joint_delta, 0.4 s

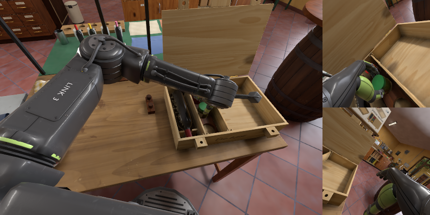R joints -29 64 58 124 77 -63 6, 405 -443 227, 41 4 -91, 90 11 41, 96, tips 15 -12 123, 21 106 124, 4 106 125, -13 107 122, -28 104 102. L joints 93 -1 -103 93 53 -84 104, 478 -101 73, 5 0 -100, -100 -7 -5, 40, tips 16 -18 125, 24 -73 126, 7 -73 125, -10 -43 56, -22 -42 51. Torso joints 359. Base. Head 10 52. Camera 96 10 521, 60 11 -79, 17 -98 0

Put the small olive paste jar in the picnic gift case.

R500500499499500501500500t500500500i500500500r500500500 L494498497496494502501485t501477495i498512498m500511497r500500500l501501501
